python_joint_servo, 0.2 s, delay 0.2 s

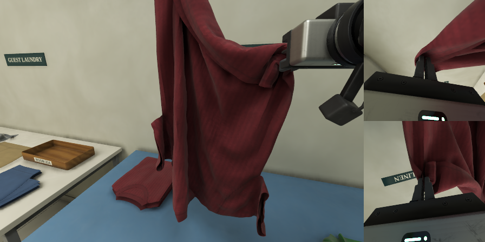R joints 131 39 -91 115 -123 66 -105, 500 -63 1410, 94 26 -21, -27 96 0, 4. L joints 154 26 -110 82 -123 68 -47, 538 174 1615, 97 23 9, -3 48 -88, 5. Torso joints 488. Base. Head 18 18. Camera 129 29 1405, 91 29 -31, 31 -95 0
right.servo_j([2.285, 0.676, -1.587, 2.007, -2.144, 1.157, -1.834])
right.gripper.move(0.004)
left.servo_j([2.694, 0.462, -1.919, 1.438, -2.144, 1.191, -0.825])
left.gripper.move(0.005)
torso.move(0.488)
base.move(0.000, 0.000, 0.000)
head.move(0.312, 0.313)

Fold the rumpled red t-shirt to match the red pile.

right.servo_j([2.304, 0.732, -1.564, 1.940, -2.030, 1.115, -1.983])
right.gripper.move(0.000)
left.servo_j([2.698, 0.548, -1.914, 1.482, -2.072, 1.065, -1.095])
left.gripper.move(0.003)
head.move(0.309, 0.312)
